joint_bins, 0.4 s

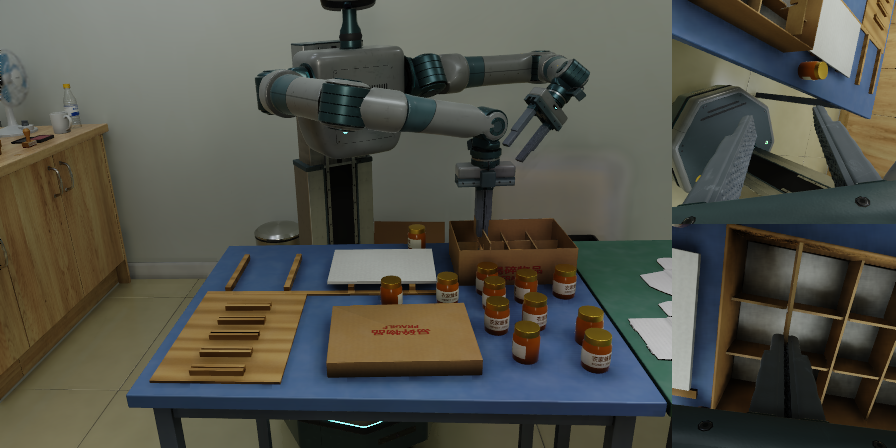R joints 93 4 -103 92 -87 78 -66, 551 88 90, -1 0 -100, 45 89 -1, 2. L joints 120 93 -119 127 -51 68 26, 385 324 224, -1 -72 -70, 0 -70 72, 58. Torso joints 678. Base. Camera 1588 -747 603, -86 38 -35, 42 91 -5

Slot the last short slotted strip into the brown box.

125 128 126 128 124 125 131 0 128 128 128 128 128 128 128 116 128 128 128 128
